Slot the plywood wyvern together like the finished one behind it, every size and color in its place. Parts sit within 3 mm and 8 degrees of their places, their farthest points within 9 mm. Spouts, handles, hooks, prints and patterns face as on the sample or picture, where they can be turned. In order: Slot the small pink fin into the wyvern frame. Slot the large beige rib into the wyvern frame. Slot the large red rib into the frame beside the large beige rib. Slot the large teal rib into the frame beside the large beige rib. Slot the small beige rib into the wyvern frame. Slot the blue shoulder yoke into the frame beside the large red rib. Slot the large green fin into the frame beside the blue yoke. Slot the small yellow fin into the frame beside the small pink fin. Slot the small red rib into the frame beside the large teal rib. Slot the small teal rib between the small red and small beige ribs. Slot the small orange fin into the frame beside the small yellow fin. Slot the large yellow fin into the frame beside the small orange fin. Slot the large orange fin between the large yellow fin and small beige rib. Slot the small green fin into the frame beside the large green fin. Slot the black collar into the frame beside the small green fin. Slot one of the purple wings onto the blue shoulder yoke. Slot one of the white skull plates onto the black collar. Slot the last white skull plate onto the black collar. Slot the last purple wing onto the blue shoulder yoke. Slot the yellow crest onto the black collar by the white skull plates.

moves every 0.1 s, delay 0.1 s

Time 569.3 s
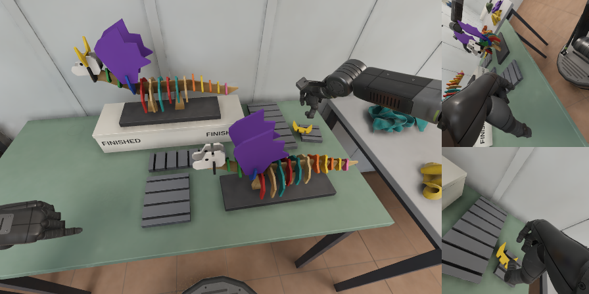C549 R577618396500600504500496600022t516520607i517571607m507544574r490540566l479539560e612552302 L408617286496597526402502480061t515506625i515404627m506456574r490460566l478461560e368556199 E492547

R517522503500511499500i500500501m499500500r500500501l500500499
R516522504500512499500t501502498i500501501r500500501l500500501
R514523504499512500500t501503499m500500501l500500501e492507507
R512524503499511500500i500501500
R509523502500511499500
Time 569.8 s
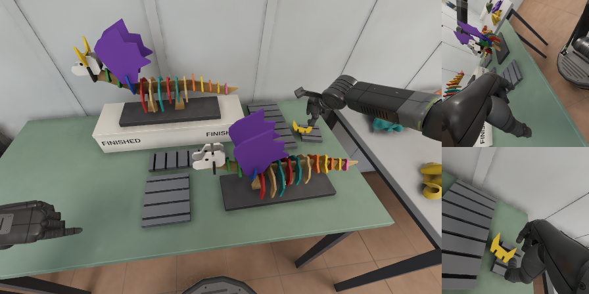C549 R585631398501600503521497598019t517523606i517570608m506544574r490540566l479539560e609557304 L408617286496597526402501480061t515506625i515404627m506456574r490460566l478461560e368556199 E492547

R506522502500510499500
R504519501500508500500
R502512500500504500500
R501506500
hold
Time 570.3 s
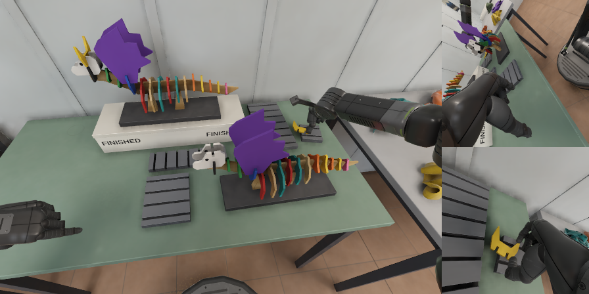C549 R587639399502600502532497595018t517524606i517570608m506544574r490540566l479539560e606561306 L408617286496597526402502480061t515506625i515404627m506456574r490460566l478461560e368556199 E492547

hold
hold
R499504500
R499509501501499500500
R500514501
R501514501
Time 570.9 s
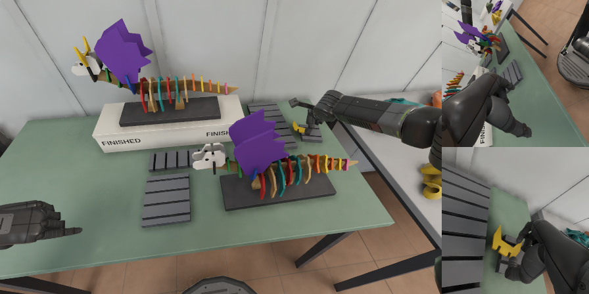C549 R586642399502600503531497595018t517524606i517570608m506544574r490540566l479539560e604563307 L408617286496597526402502480061t515506625i515404627m506456574r490460566l478461560e368556199 E492547

R500512500
R500508500
hold
hold
hold
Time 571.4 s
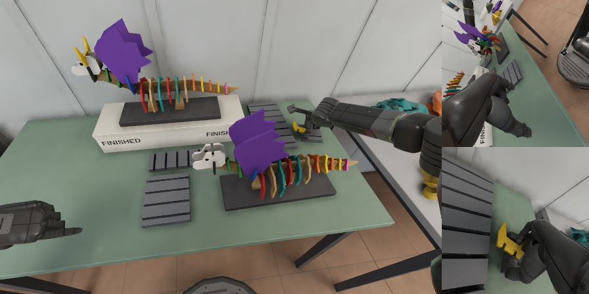C549 R587647399502600503531496595018t517524606i517570608m506544574r490540566l479539560e603565308 L408617286496597526402502480061t515506625i515404627m506456574r490460566l478461560e368556199 E492547

R500500500
hold
R500501500
hold
Rt500504501i500495500
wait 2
R501502499t501503500i501495500
R501502500i501495500
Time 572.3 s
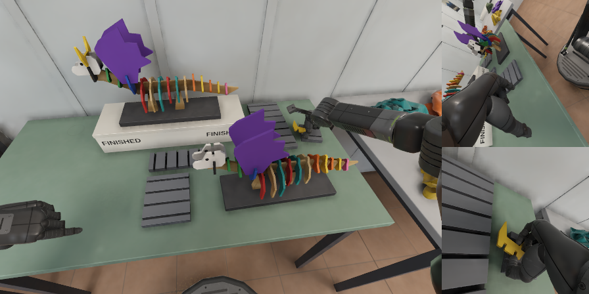C549 R586647399502600503531496595013t517527606i517565608m506544574r490540566l479539560e603565308 L408617286496597526402502480061t515506625i515404627m506456574r490460566l478461560e368556200 E492547

Rt501503500i501495500
Rt500500499i500499499
R501501500t500503499i500497498m500500498r500500498l500500498
Rt500504498m500500497r500500497l501500497
Ri501495498
Rt500504499m500500497r500500497l501501497
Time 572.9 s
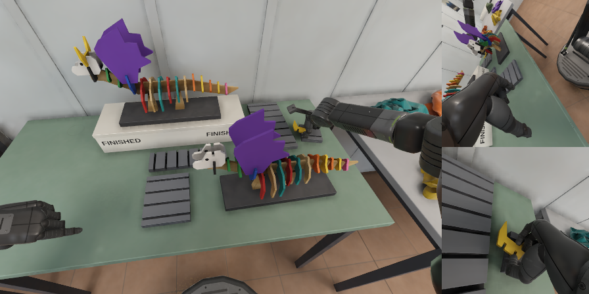C549 R587647399502600503531496595011t518528606i518564608m506544571r490540564l479539557e603565308 L408617286496597526402502480061t515506625i515404627m506456574r490460566l478461560e368556199 E492547

Ri501494498m500500497r500500497
R500501500m500500497l501500498
Rm500500497r500500497l500500498
hold
Rm500500497r500501497l500500498
hold
Rm500500497r500501498l500501498
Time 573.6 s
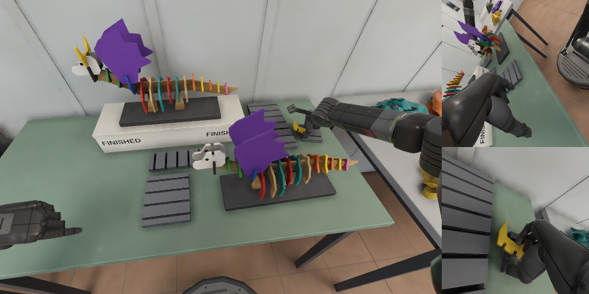C549 R586647399502600503531496595010t518528607i518564608m507544565r490541558l479540553e603565308 L408617286496597526402502480061t515506625i515404627m506456574r490460566l478461560e368556199 E492547

hold
hold
R501500500m500501499r499501499l500501499
R501498500
R500496500
R500493500r500501499
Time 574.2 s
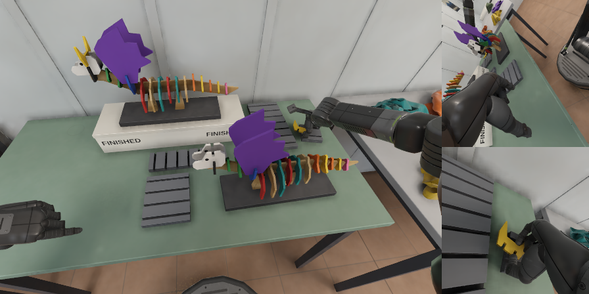C549 R586646399502600503531497595011t518528607i518564608m506545563r490542557l478541551e604565307 L408617286496597526402502480061t515506625i515404627m506456574r490460566l478461560e368556199 E492547

R501490500
R501489500
R500489500
R500488500
R501488500
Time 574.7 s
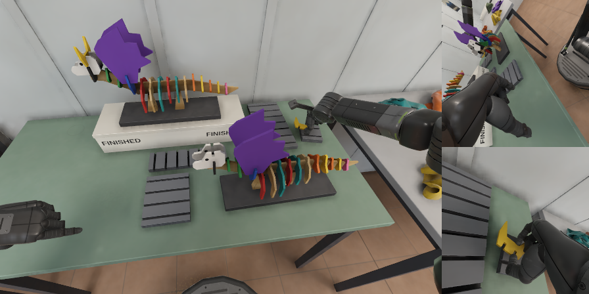C549 R587641399502600503531496595011t518528607i518564608m506545563r490542556l478541551e605563306 L408617286496597526402502480061t515506625i515404627m506456574r490460566l478461560e368556199 E492547

R500489500
hold
R500497500
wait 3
Li500497499m500500501
Lt500501500i502495499m499499512
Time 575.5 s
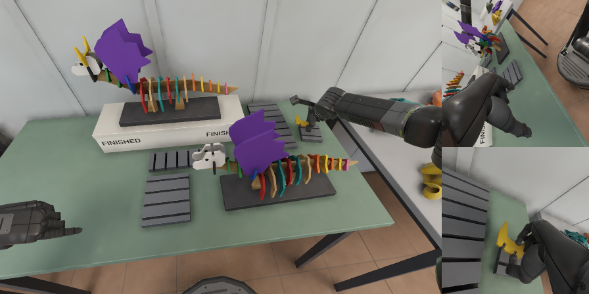C549 R586638399502600503531496595011t518528607i518564608m506545563r490542556l478541551e606561306 L408617286496597526402502480061t515506625i515404627m506456574r490460566l478461560e368556199 E492547

Lt500504499i505492498m498486535
Lt500506499i507491498m499463547
Li507494498m501443538
Lm502455518
Rt499503497r500501500 Lm501473503
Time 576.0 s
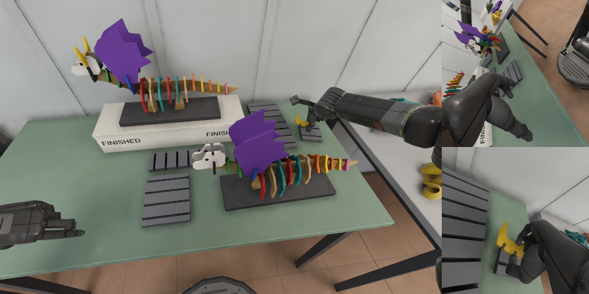C549 R587638399502600503531496595011t518528607i518564608m506545563r490542556l478541551e606561306 L408617286496597526402501480095t515511623i523398625m506406626r490460566l478461560e368556199 E492547

Lt500501500m500487500
hold
hold
hold
R500491500 Lt500495502i500503500m500506500
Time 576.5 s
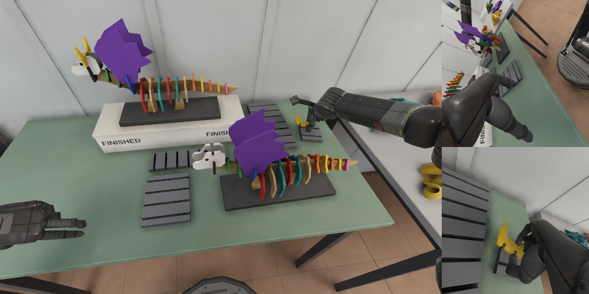C549 R587638399502600503531496595011t518528607i518564608m506545563r490543556l478541551e606561306 L408617286496597526402502480096t515512623i524399626m506394626r490460566l478461560e368556199 E492547

R500480500 Lt500489502i500508500m500511500
R501466499501499500500 Lt500484501i500508499m500511499
R499456498502497499500e511480493 Lt500488500m500511499
R496452497504495498500e512478491 Li500506499m500512500
R491454494505493496500e513481488 L500498500i500510500m500512501
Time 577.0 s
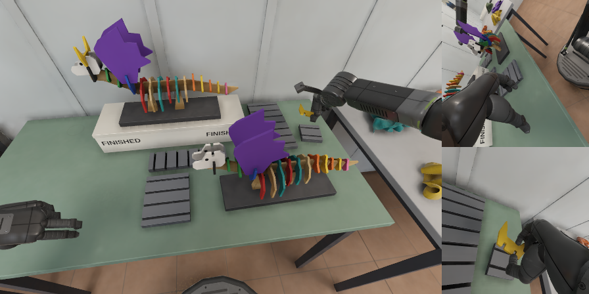C549 R586620399503600507527493596011t518528607i518564608m506545563r490543556l478541551e611554303 L408617286496597526402501480072t515495626i523409625m506409625r490460566l478461560e368556199 E492547

R486456491506492496500e513484487 L501492501497497499500t500499498i500512500m500512500
R480459489506492496500e509486491 L503484503494493499500t500493500i500511500m500512500
R474462486506492495500 L506476508492489498500t500488500i500512500m500512500
R470468483506492495500 L509472513490487497500t500489500i500512500m500512500
R464470481506492495500 L513471517488486497500t500490500i500512500m500512500
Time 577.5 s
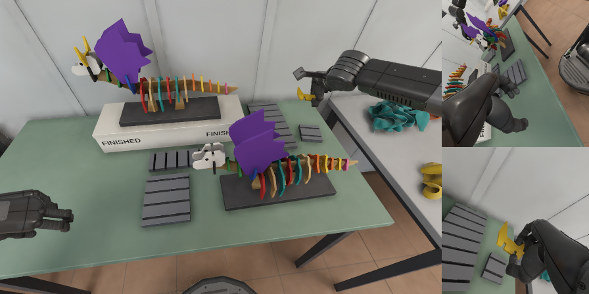C549 R575600393510598519512480597011t518528607i518564608m506545563r490543556l478541551e616547298 L410608289496599515406502466044t515486625i523428626m506428626r490460566l478461560e366555204 E492547

R462473480506492495500 L515473520488486497500t500490500i500512500m500511500
R459478479506491495500 L516476522488486497500t500489500i500506500m500505500
R459481479506491496500e495492503 L516478522489486496500t500489500i500505500m500504500
R457482477507491496500e492490506 L517478523488485496500t500494500
R458484477507491495500 L517478522489485497500t500496499i500504499m500504499r500500499l500500499
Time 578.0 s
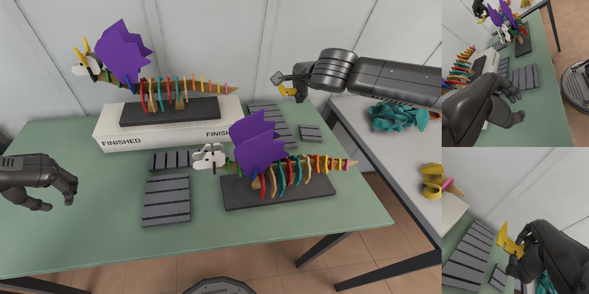C549 R553588382514593533494468594011t518528607i518564608m506545563r490543556l478541551e614543299 L418596300502600492418497443019t515472625i524439626m506439626r490460566l478461560e364551222 E492547

R457486476506491495500 L517479522488485497500t500498500i500501500m500501500r500500501l501500500
R457484477506491495500 L517478522489486497500r500500501
R458485477506492495500 L517479522489486497500t500495499i500501499m500502499r500500499l500500499e506484534
R458485477507492496500 L517479522489486497500t500498500i500499500m500499500r500500499l500499500e506485532
R457484477507491496500 L517479522488485497500t500497500i500499500r500500499l500500501e508485532
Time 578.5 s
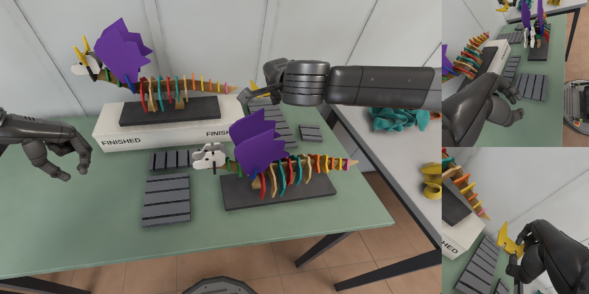C549 R531580370516587546477458588011t518528607i518564608m506545563r490543556l478541551e606539305 L427585311512596473434487426012t515468624i523441625m506441625r490460565l479461559e365545241 E492547

R457485476506491495500 L517479521488485497500r500500501l500500501
R458484476506491495500e470487516 L517478521489486497500
R458485476506491495500e467485515 L517479521489486497500
R458485476507491495500e465485514 L517479521489486497500
R458485476507491495500e463487513 L517479521489485497500
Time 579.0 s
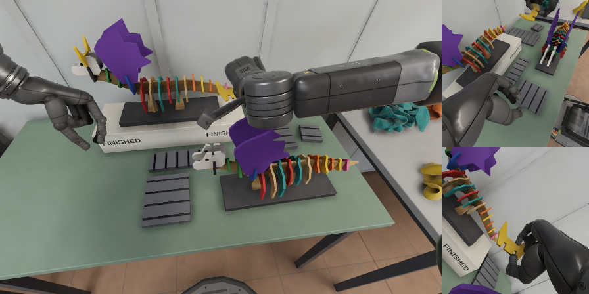C549 R508572358515579559459451577011t518528607i518564608m506545563r490543556l478541551e590532313 L437574322526587458454473415013t515467624i524439625m506439625r490460566l478461560e371538256 E492547

R458484476507491495500e461486511 L517478521489485497500
R459484476506492495500e459486509 L517479520489486497500
R458484476507491496500e459488507 L517479520489486497500
R458485476507491496500e459486504 L517479520488486497500
R460487476506491495500 L517480520488486497500
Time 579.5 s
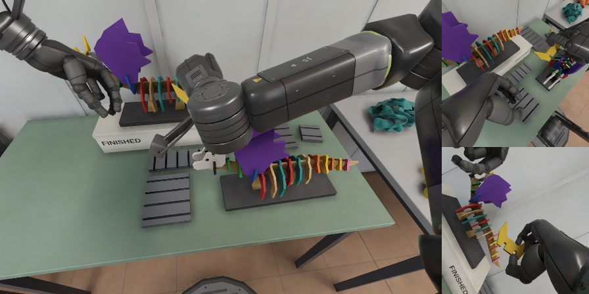C549 R485564346512570570443447562011t518528607i518564608m506545563r490543556l478541551e569525318 L446563333543575450475457413013t515467624i524439625m506439625r490460566l478461560e380531269 E492547

R462490478506492495500 L517480520489486497500
R474498484505494497500 L517481520489486497500
R485505490503496499500 L518483520489486497500
R495505496 L515492515492489498500
R500501499500499500500t498503498 L510501508495493499500
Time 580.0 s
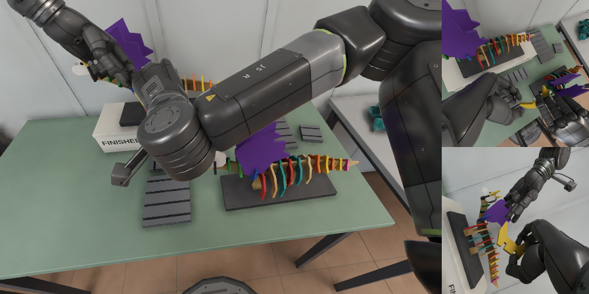C549 R473563339508564576435446553011t518528607i518564608m506545563r490543556l478541551e556523318 L454554343559562449493441419013t515467624i524439625m506439625r490460566l478461560e390526279 E492547

L504503503497496499500
R501499498
hold
hold
hold
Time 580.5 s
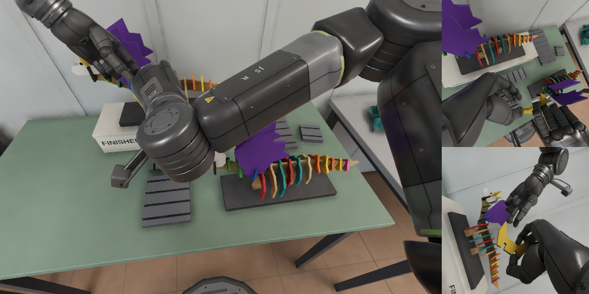C549 R473563339508564576434446553011t517528607i518564608m506545563r490543556l478541551e556523318 L455555344562560450495439421013t515467624i524439625m506439625r490460566l478461560e390527279 E492547

hold
L502499499
R503499498 L503499498
hold
hold
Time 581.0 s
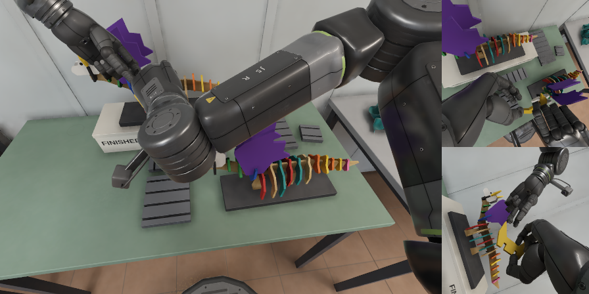C549 R473564339508564576434446553011t517528607i518564608m506545563r490543556l478541551e556524318 L456555344562560450495439421013t515467624i524439625m506439625r490460566l478461560e390527279 E492547

hold
L507504496500500499500
L512510492499500498500
L516513488
L517514486499499499500e495501495
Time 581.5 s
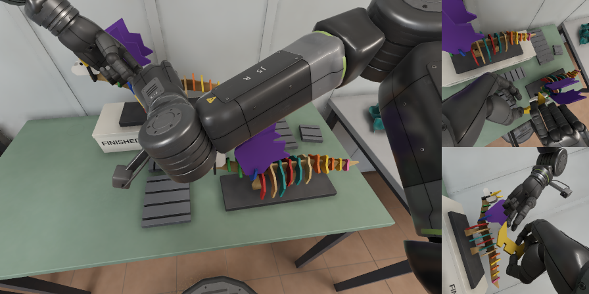C549 R473564339508564576434446553011t517528607i518564608m506545563r490543556l478541551e556523318 L459559342563559449494438421013t515467624i524439625m506439625r490460566l478461560e389528279 E492547

L514511487500499499500e496500496
L510507490
L508505493
L507505494
L505503496
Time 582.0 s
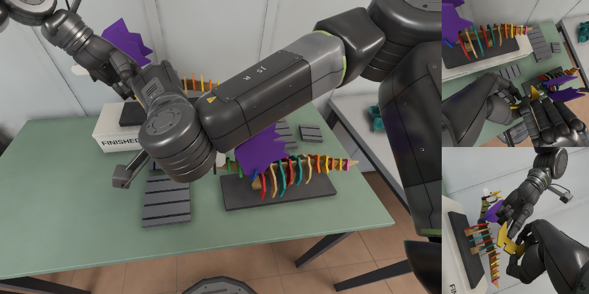C549 R473563339508564576434446553011t517528607i518564608m506545563r490543556l478541551e556523318 L465564337564558450494438421013t515467624i524439625m506439625r490460566l478461560e387529277 E492547

hold
hold
L503498499
L504497500
L504497500
L504498499
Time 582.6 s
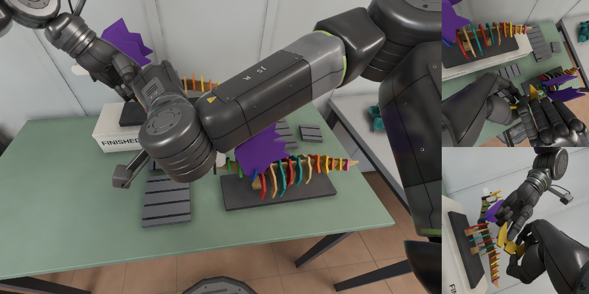C549 R473563339508564576434446553011t516528607i518564608m506545563r490543556l478541551e556523318 L465564337564558450494438421013t515467624i524439625m506439625r490460566l478461560e387529278 E492547

hold
hold
hold
L502499498
L501500498t500497500i500503500m500503500
Lt500495500i500505500m500505500
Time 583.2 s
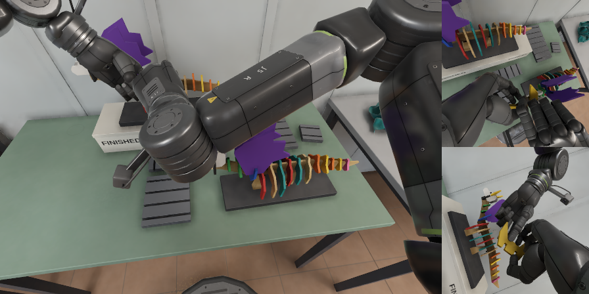C549 R473563339508564576434446553011t516528607i518564608m506545563r490543556l478541551e556523318 L465563337564558450494438421013t515467624i524439625m506439625r490460566l478461560e387529277 E492547

L502500498t500495500
Lt500495500i500505500m500505500
Lt499500500i500505500m500505500
Lt500498499i500501499m500501499
Lt501489496i499505497m500504497r500500499l501500499
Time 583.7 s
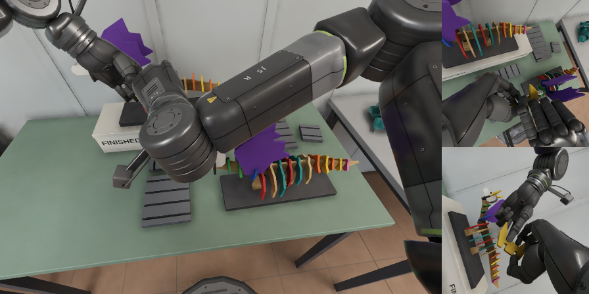C549 R473563339508564576434446553011t516528607i518564608m506545563r490543556l478541551e556523318 L465564337564558450494438421004t515463625i524445626m506445626r490460566l478461560e387529277 E492547

Lt502479492i498508496m500507495r500500497l501500497
Lt503474488i497512495m499510494
Lt503475490m499510495r500500497l501500497
Rt501504497i501495499 Lt502483494i498508497m499507497r500500497l501500497
Lt502484494
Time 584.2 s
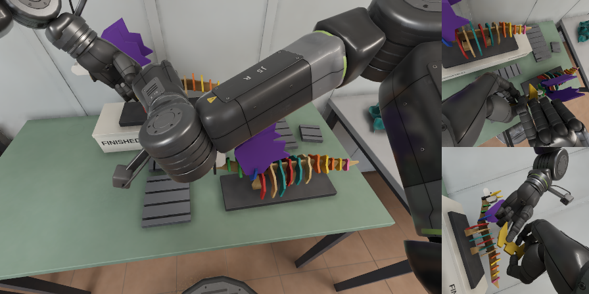C549 R473563339508564576434446553011t516528607i518564608m506545563r490543556l478541551e556523318 L466564337564558450494438421000t515460624i523445625m505445625r490460562l479461557e387529277 E492547

R501498499 Lr500500497l500500498
Lt502481492i498510496m500509496r500499497l500500498
Lt502479491i498511496m500510495l500500498
Lt503477490i498512495m500511494r500499498l500499498
Lr500499498
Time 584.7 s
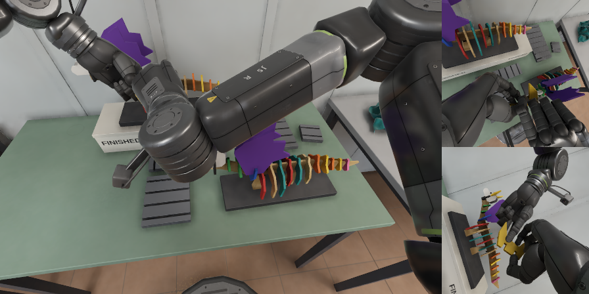C549 R473563339508564576434446553011t516528607i518564609m506545563r490543556l478541551e556523318 L465564337564558450494438421000t515460624i524445625m506445625r490459558l479461553e387529277 E492547

Ll500499499
Rt500502498i500497499 Lr499499499l500499499
Rt501500500i500499500
Rt500499500i500501500
Rt500498500i500502500 Li497512495r500499499l500499499
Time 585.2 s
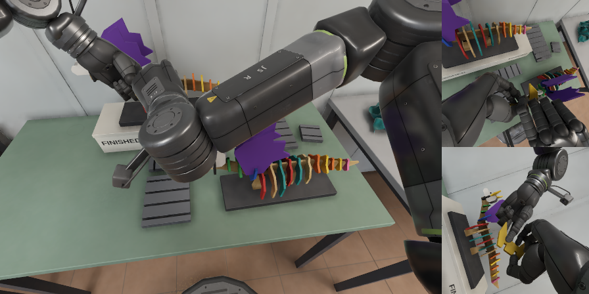C549 R473563339508564576434446553012t516528608i518564609m506545563r490543556l478541551e556523318 L465564337564558450494438421000t515460624i524445625m506445625r490458557l478459552e387529277 E492547

Rt500497500i500503500 Lt502484494i498509497m499508497
Rt500497500i500503500 Lr500499499
Rt500495499i500505499m500499504r500498503l500500502
Ri499504499m500499507r500497504l500499503 Lm500508496
Rt500499499m500498508r500498507l501498506
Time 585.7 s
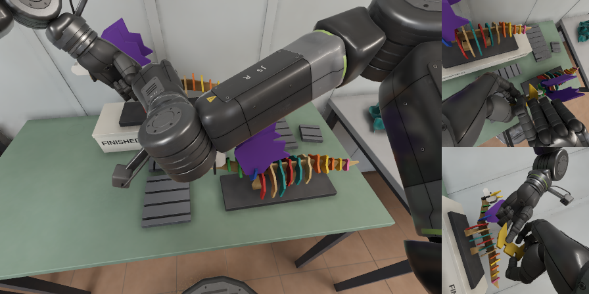C549 R473563339508564576434446553019t516522607i517569608m507544566r490541558l478541553e556523318 L466564337564558449494438421001t515461624i524445625m506445625r490457556l478458551e387529277 E492547

Rm500500506
Rt501502500m500500504r500500504l500500503
Rm500501503r500500502l500500502
R502498499r500500502l500500502
R502497498r500500502
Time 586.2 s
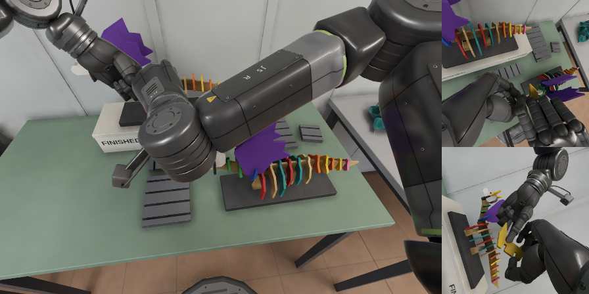C549 R473563339508564576434446553019t517523606i517570608m506544574r490540565l478540558e556523318 L466564337564558450494438421001t515461624i524445625m506445625r490457556l478458551e387529277 E492547

R502495496
R502492492l501500501
R503488489e499490496
R504484487e500488495
R506482486e503488495
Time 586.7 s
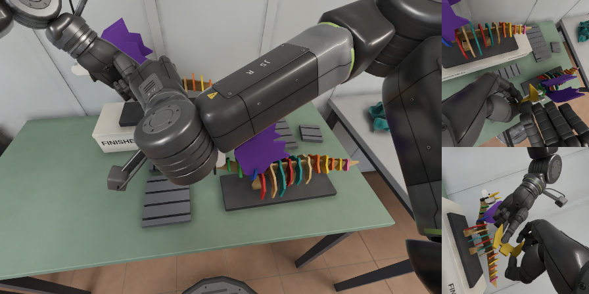C549 R474559335508564576434446553018t517524606i517570608m506544574r490540566l479539559e556520317 L466564337564558450494438421001t515461624i524445625m506445625r490457556l478458551e387529277 E492547

R508482487e503489494
R509480491499501500500
R509480496497502501500
R515480498493504503500 L503497499502503500500
R528481497490506505500 L506493499505507500500
